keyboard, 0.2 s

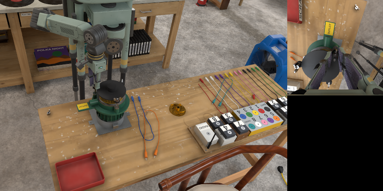R -114 779 870, 0 100 0, -57 0 82, 19. Base. Camera 998, 9 69 72, 99 -13 0

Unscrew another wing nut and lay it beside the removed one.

> x10
